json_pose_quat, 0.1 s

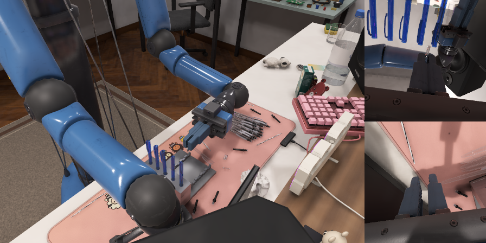R 612 -200 809, 3 24 -97, -96 29 4, 15. L 507 -38 922, 6 -100 -6, 100 6 1, 4. Base. Camera 792 -404 1375, -50 58 -64, 76 65 1
{"right": {"position": [0.612, -0.200, 0.809], "rotation": [0.084, -0.590, 0.798, 0.089], "gripper": 0.015}, "left": {"position": [0.507, -0.038, 0.922], "rotation": [0.501, 0.502, 0.528, -0.467], "gripper": 0.004}, "base": [0.000, 0.000, 0.000]}

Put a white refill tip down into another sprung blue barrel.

{"right": {"position": [0.622, -0.209, 0.796], "rotation": [0.045, -0.591, 0.805, 0.038]}, "left": {"position": [0.501, -0.064, 0.939], "rotation": [0.573, 0.432, 0.488, -0.497], "gripper": 0.000}}
